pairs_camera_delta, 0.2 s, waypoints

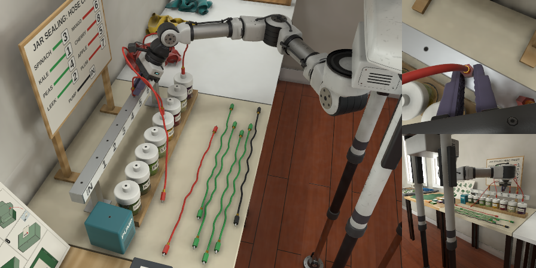R -223 -151 1459, -53 75 39, -42 -63 65, 13. Base. Camera 1896, 0 -73 -69

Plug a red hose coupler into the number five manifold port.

position x=+0 y=+9 z=+9 rotation rx=-0.1 ry=-0.1 rz=+0.0 grip=-13 | base forward=-1 left=+0 turn_left=+0.0
